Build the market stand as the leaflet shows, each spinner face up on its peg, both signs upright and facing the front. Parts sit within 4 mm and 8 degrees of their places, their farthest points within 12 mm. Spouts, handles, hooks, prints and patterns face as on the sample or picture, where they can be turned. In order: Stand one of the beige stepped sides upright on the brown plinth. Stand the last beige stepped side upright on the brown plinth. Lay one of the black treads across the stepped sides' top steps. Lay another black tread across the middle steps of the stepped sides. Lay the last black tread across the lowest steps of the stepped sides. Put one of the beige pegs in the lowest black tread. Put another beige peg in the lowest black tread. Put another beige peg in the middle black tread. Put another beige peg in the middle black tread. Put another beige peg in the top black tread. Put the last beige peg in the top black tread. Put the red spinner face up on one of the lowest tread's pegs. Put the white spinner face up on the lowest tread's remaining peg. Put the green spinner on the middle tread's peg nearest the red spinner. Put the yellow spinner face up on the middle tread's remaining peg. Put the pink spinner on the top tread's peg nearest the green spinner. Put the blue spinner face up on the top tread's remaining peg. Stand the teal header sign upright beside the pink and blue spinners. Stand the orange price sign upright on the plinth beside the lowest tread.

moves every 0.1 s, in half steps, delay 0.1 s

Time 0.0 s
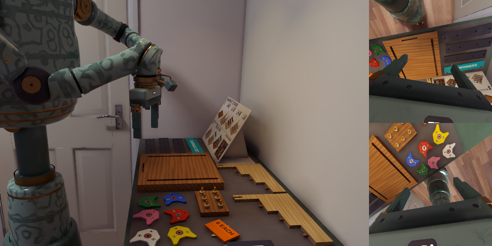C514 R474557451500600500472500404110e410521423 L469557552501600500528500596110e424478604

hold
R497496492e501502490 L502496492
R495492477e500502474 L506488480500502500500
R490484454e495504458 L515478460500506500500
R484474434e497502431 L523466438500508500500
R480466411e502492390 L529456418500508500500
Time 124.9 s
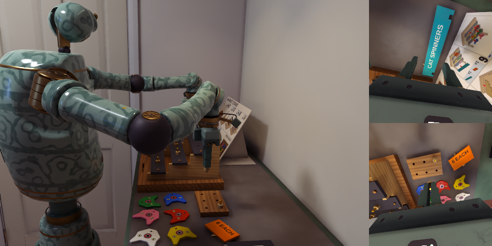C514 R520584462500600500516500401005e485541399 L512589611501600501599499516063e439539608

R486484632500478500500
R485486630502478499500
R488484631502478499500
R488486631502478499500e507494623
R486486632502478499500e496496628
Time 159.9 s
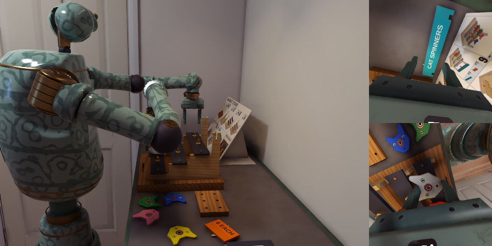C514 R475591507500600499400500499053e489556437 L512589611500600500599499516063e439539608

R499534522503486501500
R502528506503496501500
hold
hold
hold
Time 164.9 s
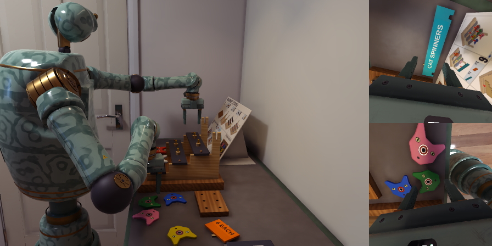C514 R471614465500600500404500474067e463576395 L512589611501600500599499516063e439539608

R498528501
R500532500
R500530500500498500500e476520503
R500522500e480518506
R500512500
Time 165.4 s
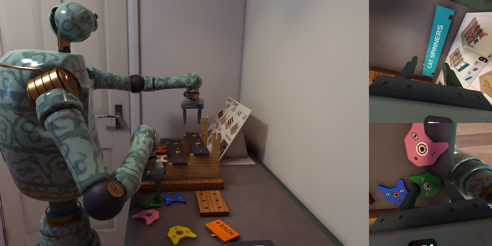C514 R471622465499600500404499473067e458580395 L512589611501600500599499516063e439539608

hold
hold
hold
R499498498499500498460
R499498498499500498460
R498500501500500500460
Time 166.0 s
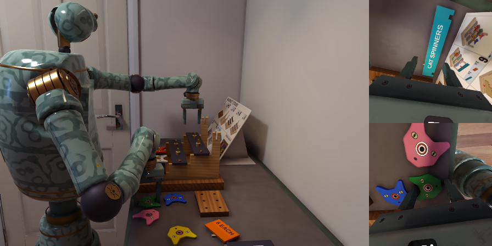C514 R471623465500600500404500473054e456582395 L512589611501600500599499516063e439539608

R498500501500500500490
R498492501500500500490
R500480500500500500490
R500462500
R500444500
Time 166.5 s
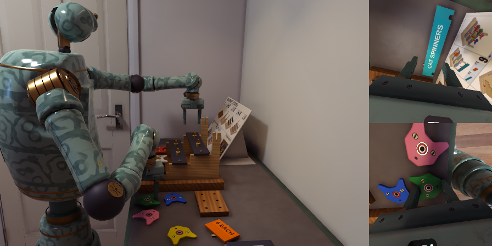C514 R471620465500600500404500473053e458580395 L512589611501600500599499516063e439539608

R500426500
R499406503
R503398517
R510402539501502502500
R517420568501504502500
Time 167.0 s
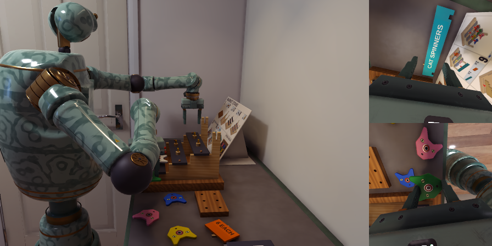C514 R472598467501600500404501473053e473565397 L512589611501600501599499516063e439539608

R524446594500506500500e564458602
R529468609500506500500e547478617
R530480616500508500500
R530482618502508499500e525472612
R530484618503508498500e516474608
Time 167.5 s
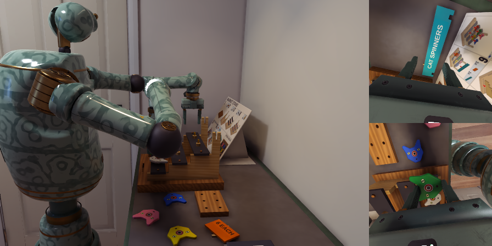C514 R479587494500600498402499479053e489553423 L512589611500600501599499516063e439539608

R530484618503506498500e503482609
R530486618502506499500e492490611
R531484617502508499500
R530486616503508498500
R526496602503506498500
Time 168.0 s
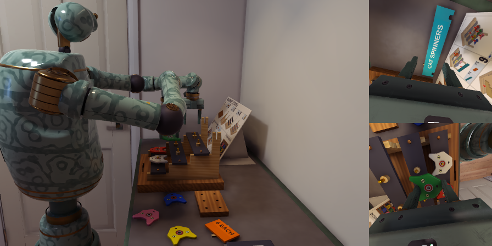C514 R487582525500600498401500486053e490547452 L512589611500600500599499516063e439539608

R519516575502504499500
R513530546
R507532522503502498500
R503526505
hold
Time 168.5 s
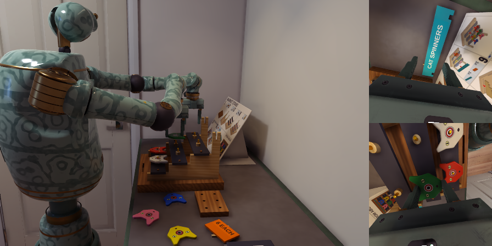C514 R491587539501600500401500489053e483549470 L512589611501600500599499516063e439539608

hold
hold
R500504500498498501500
R500508500
R500512500
R500512500
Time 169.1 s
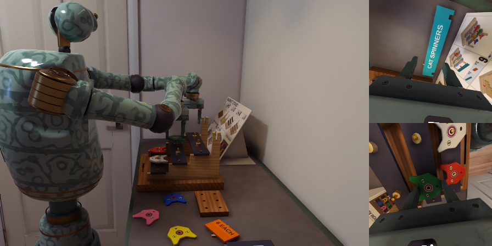C514 R492589539500600499401500488053e482551470 L512589611501600500599499516063e439539608

R499514498
R499516498
R499514498
R500510500
R500504500
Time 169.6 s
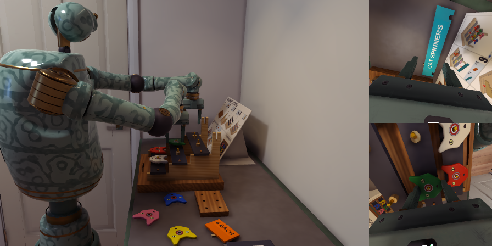C514 R492593539500600499401500488053e481554469 L512589611500600500599499516063e439539608

hold
hold
R499502498500500500510
R499502498500500500508
hold
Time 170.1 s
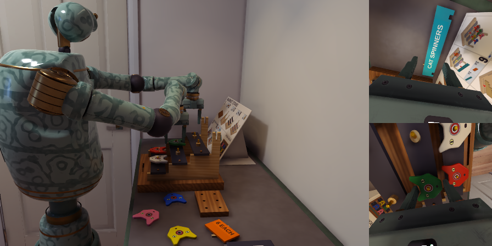C514 R492594539500600499401500488063e481554469 L512589611501600500599499516063e439539608

hold
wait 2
R499484498500500500506
R500468493500502500500
R500454474500508500500
R503454448500516500500
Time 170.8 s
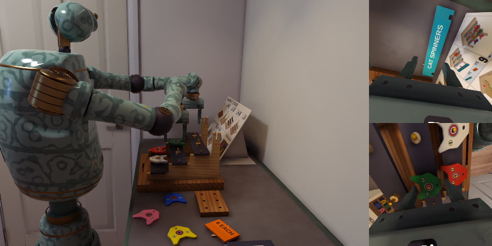C514 R492591539500600499401500488067e482552469 L512589611501600500599499516063e439539608

R507468413500524500500
R508488386500534500500e537494387
R508500370499538503500e529498373
R507502365499538503500e518496368
R507502365498538501500e508492367
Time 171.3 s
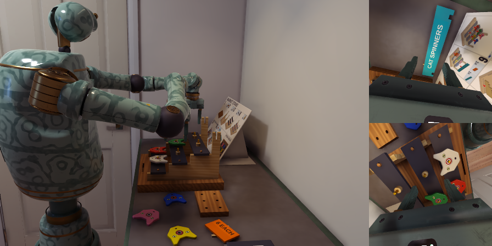C514 R493584515500600500401500513067e491548445 L512589611500600500599499516063e439539608

R508504367498540501500e496490370
R508504367498540501500e483488369
R508502367498540501500e471490372
R507504365498538501500
R507504365498538501500
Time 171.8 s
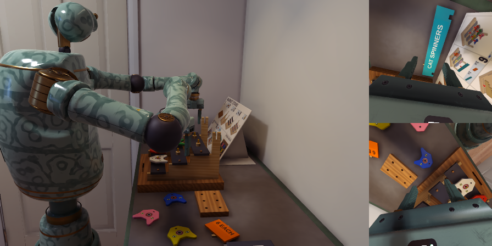C514 R496585481501600500411500546067e488546410 L512589611500600500599499516063e439539608

R508502367498540501500
R508502367498540501500
R508506367498538501500
R508510370498536501500
R506524390498532501500
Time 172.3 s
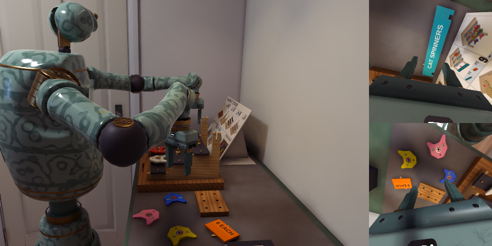C514 R498586446500600500433500574067e470542379 L512589611501600500599499516063e439539608

R505542414498526501500
R503564444500516500500
R501578468500508500500
R499582487499504498500
R500580496
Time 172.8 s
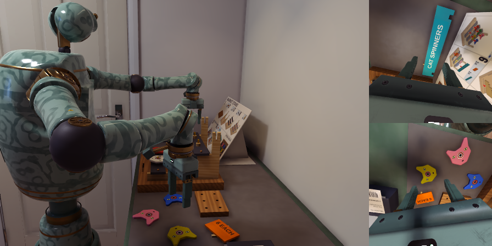C514 R499600426499600500449499586067e456540368 L512589611501600500599499516063e439539608

R500562500
R498542501500500500500
R498520501
hold
hold
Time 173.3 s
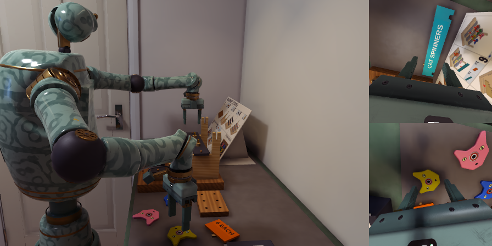C514 R499614425499600500450500587067e456545369 L512589611501600500599499516063e439539608

hold
hold
R500508500
R500520500
R500530500
R500532500
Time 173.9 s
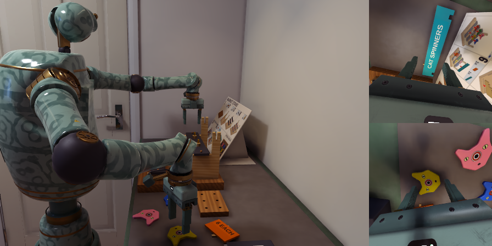C514 R499617425499600500450500587067e456546369 L512589611501600500599499516063e439539608

R500528500
R498522501502500499500
R497512499
hold
hold
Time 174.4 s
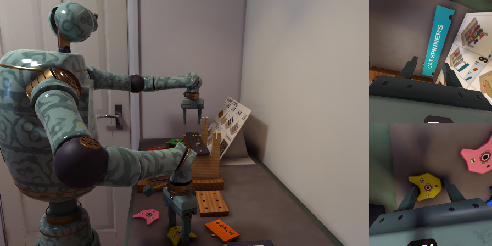C514 R499623425500600501450499587067e456549370 L512589611501600500599499516063e439539608

hold
R500500500500500500460
R500500500500500500460
R500500500500500500460
R498498501500500500490
R500490500500500500490
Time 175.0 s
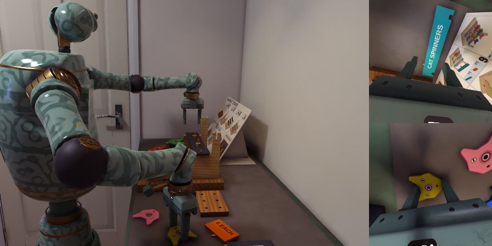C514 R499623425500600501450499587053e456549370 L512589611501600500599499516063e439539608

R500478500500500500490
R498460501
R497442499
R498422508500498500500
R498406523498492501500
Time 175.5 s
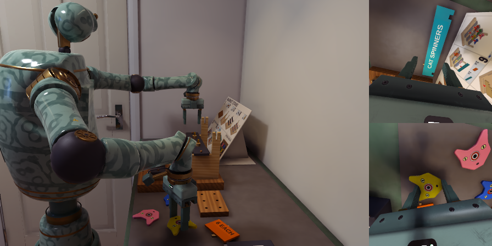C514 R499613425500600501450499587053e455545369 L512589611500600500599499516063e439539608

R496410550498480501500
R494428584498468501500
R493448609498460501500
R493464620500456500500
R492474623501454502500
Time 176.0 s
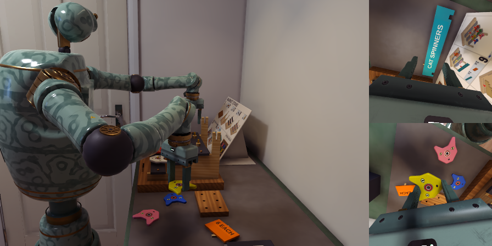C514 R498594445500600499430501571053e466545377 L512589611500600501599499516063e439539608

R491476624501454502500
R492476626502454499500
R492476626502452499500
R491474624502452499500
R491474624502454499500
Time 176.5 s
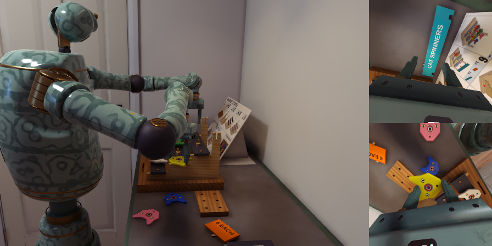C514 R496588478500600499406500534053e486547405 L512589611500600501599499516063e439539608

R491476624500454500500
R492476623500454500500
R493488609503460501500e500510609
R494506584503468501500
R497524552503480501500
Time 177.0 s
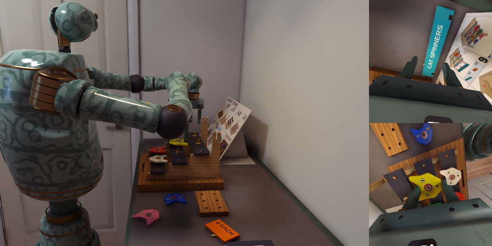C514 R495583509500600498400500495053e492545437 L512589611501600500599499516063e439539608

R499530522502492499500
R499526506502498499500
hold
hold
hold
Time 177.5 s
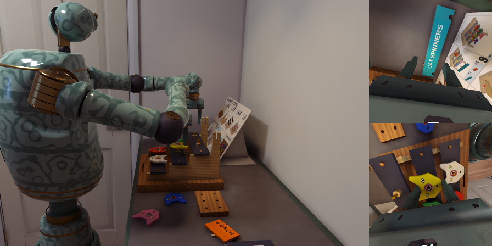C514 R494588514500600499401500489053e490551444 L512589611501600500599499516063e439539608

R502504499
R502510499503500501500
R499512498
R499512498
R500514500
R500518500
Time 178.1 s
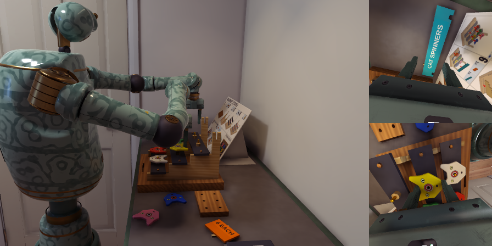C514 R495590514500600500401500489053e489554443 L512589611501600500599499516063e439539608

R499514498
R499510498
hold
hold
hold
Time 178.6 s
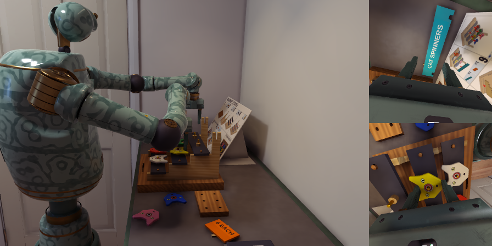C514 R495594514500600501401500489053e488556443 L512589611501600500599499516063e439539608

R498502501500500500510
R498502501500500500508
hold
R499498498
hold
hold
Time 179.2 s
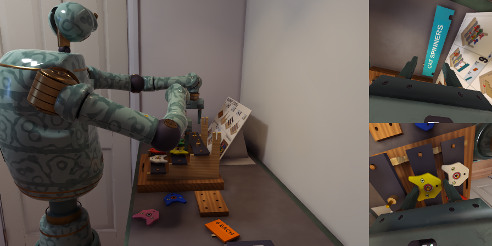C514 R495594514500600500401500489061e488557444 L512589611500600500599499516063e439539608

hold
R499484498500502500506
R500468496500504500500
R496460486500512500500
R492462472500526500500
R487484454500544500500
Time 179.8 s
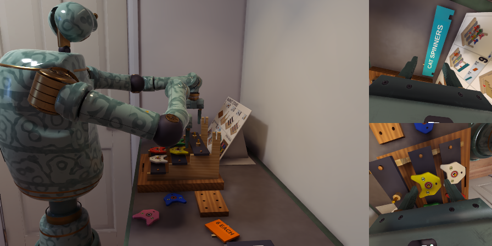C514 R494589513500600500400500493067e490552442 L512589611501600500599499516063e439539608

R483508440500560500500e505492437
R481522432500568500500e498502430
R481524429498570501500e495500428
R481524429499570503500
R481526432499570503500
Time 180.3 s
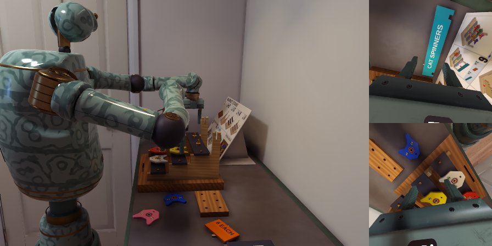C514 R490590497501600500410501544067e491549426 L512589611501600500599499516063e439539608

R481526432500570500500
R482526431500568500500
R481524429498568501500
R481524429498568501500
R481526432498570501500
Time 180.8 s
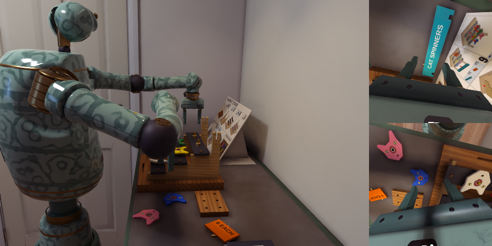C514 R485597479500600500455500589067e486548406 L512589611500600500599499516063e439539608

R481526432500570500500
R481524429500568500500
R481524429498568501500
R481524432498568501500
R482526433500566500500
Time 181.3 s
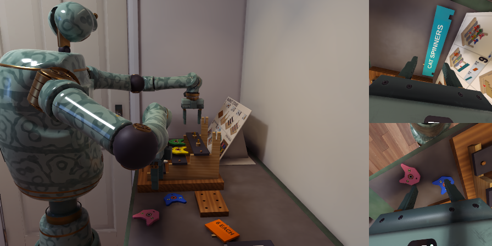C514 R481604460500600500517500598067e476547388 L512589611501600500599499516063e439539608

R484528441500558500500
R487530454500546500500
R493530474500526500500
R495528489500510500500
R498518497
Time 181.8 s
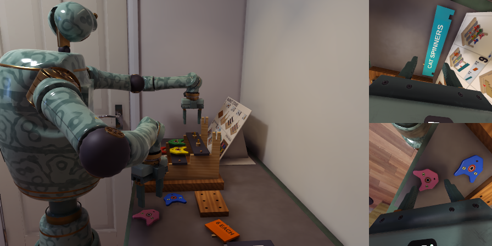C514 R477611447500600500560500580067e465546376 L512589611501600500599499516063e439539608

hold
R500500500500500500500
hold
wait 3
R499500503
hold
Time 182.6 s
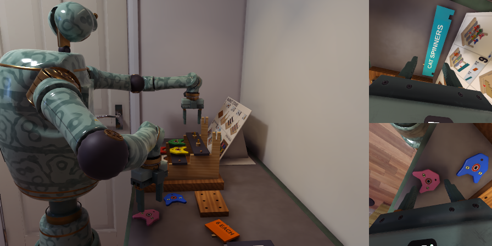C514 R477614447500600500561500579067e464547376 L512589611501600500599499516063e439539608

hold
hold
R499508498
R498520497
R499528498
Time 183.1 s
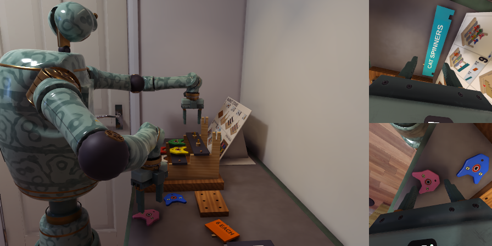C514 R477615447500600500561500579067e464547376 L512589611501600500599499516063e439539608

R499532498
R499530498
R498524501
R498512501
hold
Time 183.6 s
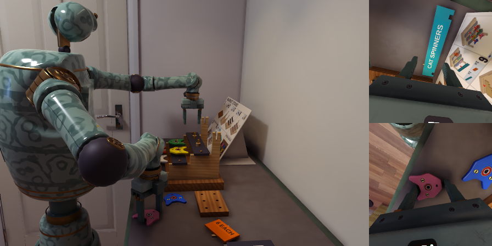C514 R477623447500600500561500580067e464550377 L512589611501600500599499516063e439539608

hold
hold
R500500500500502500460
R500500500500502500460
R500500500500500500460
R499498498500498500490
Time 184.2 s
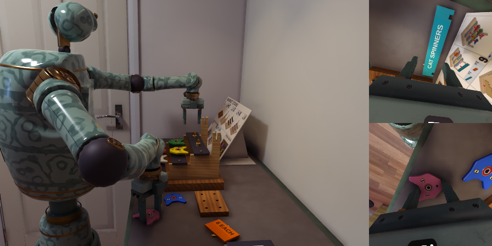C514 R477623447500600500561500579053e464551377 L512589611501600500599499516063e439539608

R499490498500500500490
R498478501500500500490
R498460501
R500440500
R501418502
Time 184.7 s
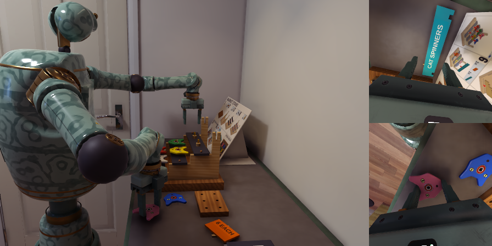C514 R477617447500600500561500579053e464549376 L512589611500600500599499516063e439539608

R502398503498496501500
R506392517498486501500
R513402539498472501500
R521424563499456503500
R529450583501442502500
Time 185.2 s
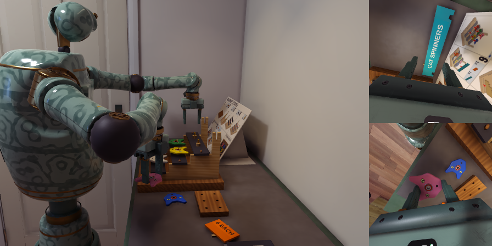C514 R479592452500600499549500587053e470539379 L512589611501600501599499516063e439539608

R534470595500434500500
R536478598500432500500
R534480599502432499500e550516601
R534480599502432499500
R533482597502432499500
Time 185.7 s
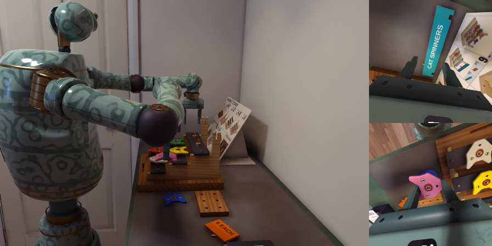C514 R488584477499600499490501600053e487539403 L512589611501600501599499516063e439539608

R533482597502432499500
R536482598502432499500
R536480598502430499500
R536480598504430500500
R535482596504432500500e492520604
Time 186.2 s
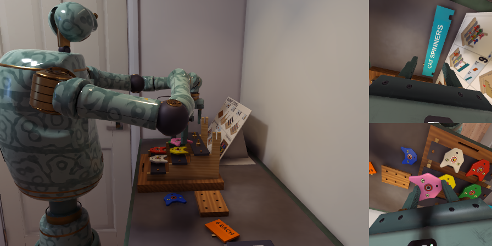C514 R497579503499600498433501574053e493541430 L512589611501600501599499516063e439539608

R535484596502432499500e486508606
R534482599501432497500e481494609
R536480598502432496500e472490610
R535482596503432498500e463482611
R532492584502440499500e457482600
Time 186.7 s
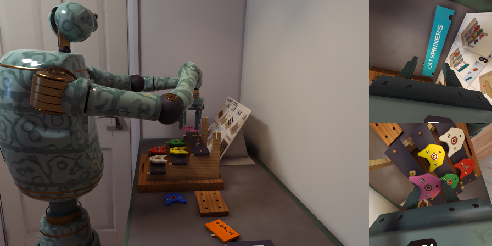C514 R507574529499600499402499520053e489541459 L512589611501600501599499516063e439539608

R524512565502452499500e457492582
R514528541502470499500
R507532519502486496500
R505526504
R503514498
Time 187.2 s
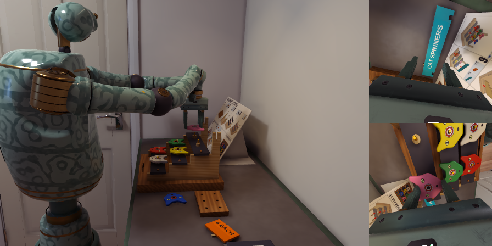C514 R511578542500600500401500489053e480539478 L512589611501600500599499516063e439539608

R501504497500500500500
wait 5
R499498498
hold
hold
hold
R500504500
R500508500
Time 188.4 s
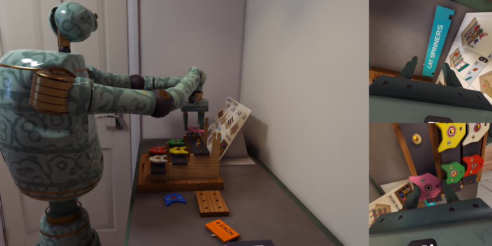C514 R512579541500600500401500489053e480540477 L512589611500600500599499516063e439539608

R498512501
R498512501
R500514500
R499516498
R499514498
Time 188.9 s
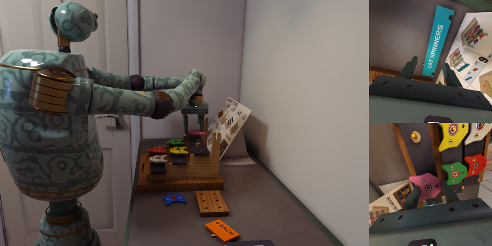C514 R512582542500600500401500489053e480542478 L512589611501600500599499516063e439539608

R499510498
hold
hold
R500500500500500500510
R500500500500500500508
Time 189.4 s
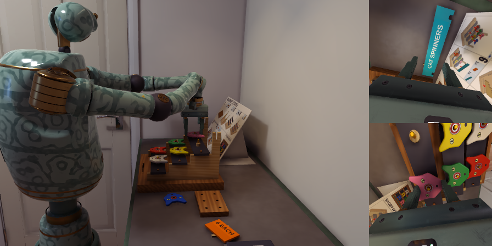C514 R512585541500600500401500489053e480543477 L512589611501600500599499516063e439539608

hold
hold
hold
hold
R498484497500502500503
R497468492500504500500
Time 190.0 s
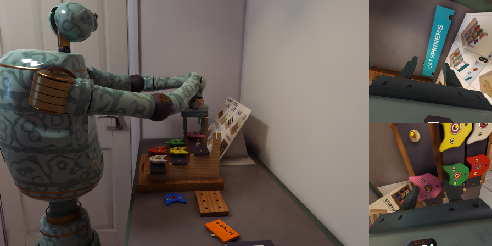C514 R512585541500600500401500489061e480543477 L512589611501600500599499516063e439539608

R494458475500512500500
R488456455500524500500
R483470424500544500500
R474488396501560502500
R466504379499568503500
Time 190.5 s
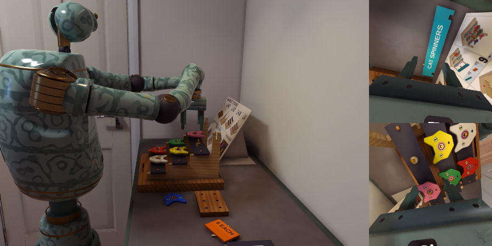C514 R509576530501600501401501513064e486542466 L512589611500600500599499516063e439539608

R464508376499570503500
R465508378498570504500
R465506378498570504500
R465506378498570504500
R466510379499568503500
